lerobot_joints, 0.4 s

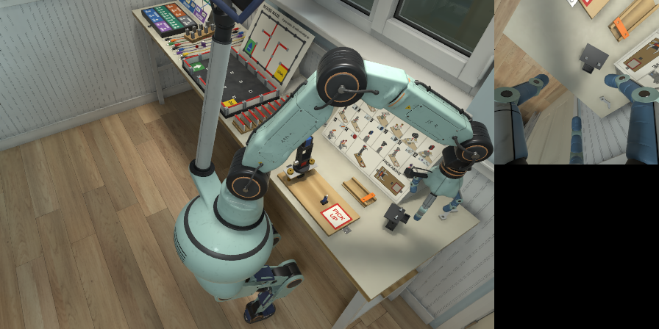R joints 36 14 93 7 63 -61, 396 -275 943, 0 0 -100, 92 39 0, 95, tips 0 -56 147, 48 28 146, -48 28 146. Torso joints 145. Base. Camera -317 -556 1734, 29 59 -75, 91 -42 2
{"j1.pos": 35.6, "j2.pos": 14.5, "j3.pos": 93.0, "j4.pos": 7.4, "j5.pos": 63.3, "j6.pos": -61.3, "grip.pos": 67, "thumb_x.pos": 0.0, "thumb_y.pos": -55.6, "thumb_z.pos": 146.6, "index_x.pos": 48.3, "index_y.pos": 27.7, "index_z.pos": 146.4, "middle_x.pos": -48.2, "middle_y.pos": 27.8, "middle_z.pos": 146.3, "t1.pos": 145.4, "forward.pos": 0.0, "left.pos": 0.0, "turn_left.pos": 0.0}

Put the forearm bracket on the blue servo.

{"j1.pos": 29.8, "j2.pos": 14.0, "j3.pos": 102.1, "j4.pos": 7.9, "j5.pos": 54.1, "j6.pos": -32.8, "grip.pos": 67, "thumb_x.pos": 0.0, "thumb_y.pos": -55.8, "thumb_z.pos": 146.6, "index_x.pos": 48.5, "index_y.pos": 27.8, "index_z.pos": 146.3, "middle_x.pos": -48.5, "middle_y.pos": 27.9, "middle_z.pos": 146.3, "t1.pos": 145.4, "forward.pos": 0.1, "left.pos": 0.0, "turn_left.pos": 0.0}
